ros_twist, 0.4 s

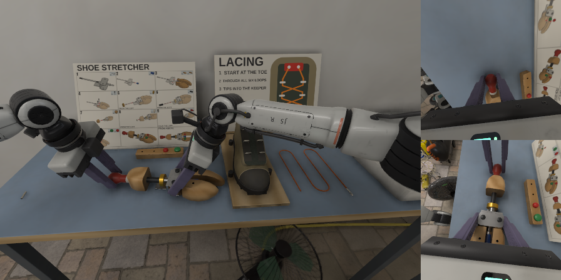R 514 129 29, 0 50 -86, 100 2 1, 68. L 511 312 26, 25 -14 -96, 97 2 25, 32. Base. Head 4 36. Camera 157 7 427, 81 6 -58, 8 -100 0

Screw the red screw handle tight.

right_twist: {linear: {x: 0.000, y: 0.000, z: 0.000}, angular: {x: 0.00, y: 0.00, z: 0.00}}
right_gripper: {position: 0.058}
left_twist: {linear: {x: -0.002, y: -0.002, z: 0.003}, angular: {x: 0.00, y: -0.47, z: -0.01}}
left_gripper: {position: 0.000}
cmd_vel: {linear: {x: 0.000, y: 0.000}, angular: {z: 0.000}}
head: {pan: 0.00, tilt: 0.00}
